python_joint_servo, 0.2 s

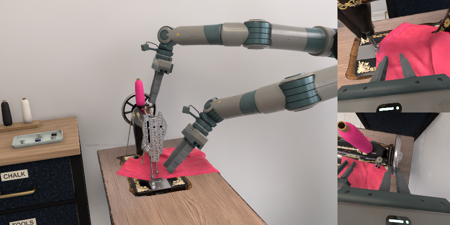R joints 102 -23 99 63 91 75 139, 841 -295 970, 34 0 -94, 0 -100 0, 15. L joints 82 5 -103 68 40 -61 84, 846 -38 778, 71 -1 -71, -1 -100 1, 38. Torso joints 609. Camera 1126 1382 1334, -20 -95 -24, -97 22 -8
right.servo_j([1.781, -0.395, 1.737, 1.101, 1.587, 1.316, 2.425])
right.gripper.move(0.015)
left.servo_j([1.431, 0.083, -1.804, 1.195, 0.703, -1.059, 1.466])
left.gripper.move(0.038)
torso.move(0.609)

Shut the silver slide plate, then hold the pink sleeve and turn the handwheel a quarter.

right.servo_j([1.767, -0.390, 1.740, 1.090, 1.577, 1.329, 2.435])
right.gripper.move(0.012)
left.servo_j([1.426, 0.081, -1.804, 1.183, 0.713, -1.052, 1.458])
